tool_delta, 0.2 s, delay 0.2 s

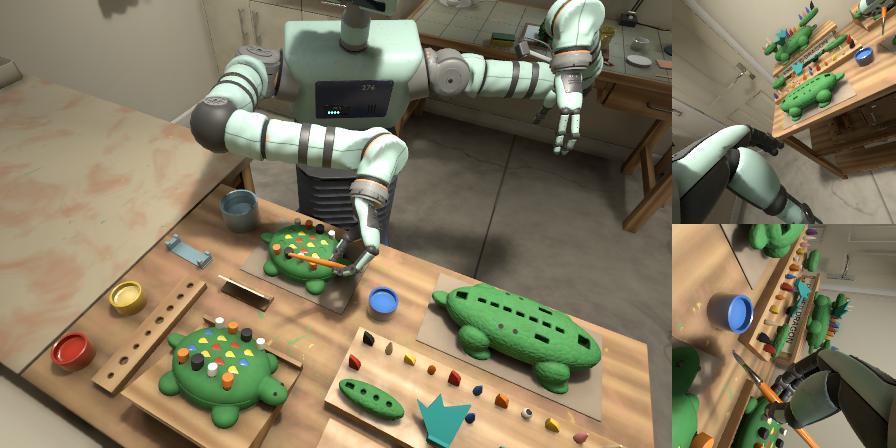R 11 515 370, -69 64 -34, 44 -1 -90, 8, tips 13 27 105, 20 47 105, 5 48 105. L 426 425 626, 0 100 0, -7 0 100, 81, tips 13 10 103, 18 -89 104, 3 -90 105. Base. Camera 632, 1 74 67, 100 -2 0

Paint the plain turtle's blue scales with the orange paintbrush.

R488458505527500522492t501504500i500498500m500499499 L500500500 B500500500
